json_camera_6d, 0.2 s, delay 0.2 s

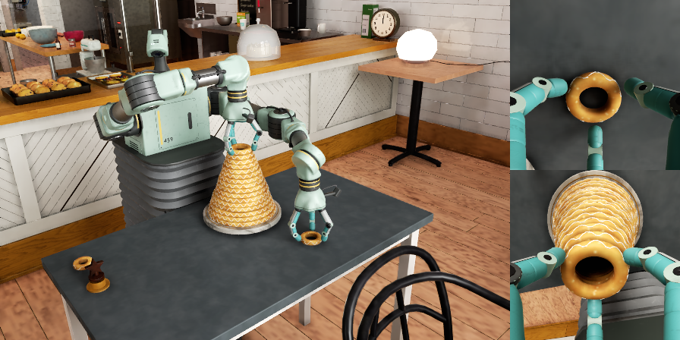R -48 -73 1465, 3 92 39, -100 0 8, 69, tips 0 -43 147, 36 21 147, -37 21 146. L 169 190 1402, 8 93 36, 77 17 -62, 68, tips 0 43 146, 36 -21 146, -36 -21 146. Base. Camera 759, -3 -92 -40
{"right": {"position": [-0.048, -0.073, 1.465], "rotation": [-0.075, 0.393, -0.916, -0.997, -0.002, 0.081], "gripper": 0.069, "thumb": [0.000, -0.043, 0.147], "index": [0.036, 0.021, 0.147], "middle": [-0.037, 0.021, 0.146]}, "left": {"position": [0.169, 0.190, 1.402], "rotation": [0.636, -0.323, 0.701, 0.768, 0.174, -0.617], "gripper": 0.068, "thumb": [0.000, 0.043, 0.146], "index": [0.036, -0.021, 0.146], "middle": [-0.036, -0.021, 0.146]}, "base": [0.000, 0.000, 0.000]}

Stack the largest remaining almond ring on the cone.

{"right": {"position": [-0.048, -0.072, 1.465], "rotation": [-0.075, 0.393, -0.916, -0.997, -0.002, 0.081], "gripper": 0.081, "thumb": [0.000, -0.050, 0.147], "index": [0.042, 0.024, 0.147], "middle": [-0.043, 0.025, 0.146]}, "left": {"position": [0.169, 0.198, 1.407], "rotation": [0.636, -0.322, 0.701, 0.767, 0.173, -0.617], "gripper": 0.058, "thumb": [0.000, 0.037, 0.146], "index": [0.033, -0.019, 0.146], "middle": [-0.033, -0.019, 0.146]}, "base": [0.000, 0.000, 0.000]}
